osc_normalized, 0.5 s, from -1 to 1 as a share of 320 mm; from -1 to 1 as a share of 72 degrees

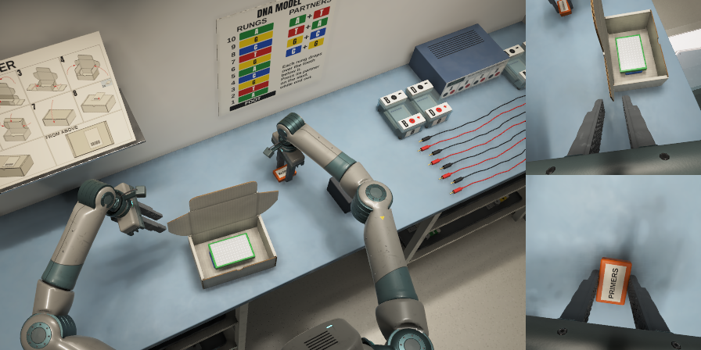R 808 -224 14, 0 0 -100, 98 19 0, 45. L 642 231 218, 1 -50 -87, -100 -1 0, 30. Base. Camera -129 261 1685, 48 -21 -85, -32 -94 5

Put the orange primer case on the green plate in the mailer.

[-0.001, -0.002, 0.087, 0.000, 0.001, -0.003, 0.35, 0.000, 0.000, 0.000, 0.000, 0.000, 0.000, 0.54, 0.000, 0.000, 0.000]
